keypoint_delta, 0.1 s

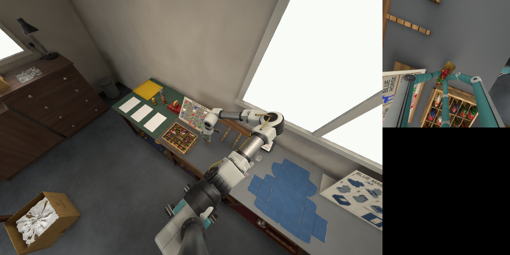R 131 1000 504, 2 100 5, -71 5 -71, 10, tips 0 -22 202, 4 2 198, -7 2 199. Base. Head -44 58. Camera 1141, 0 85 53, 100 0 0

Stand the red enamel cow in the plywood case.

R421500513489500504507500515t500506499i500497500m500495499 B500500500 E501500
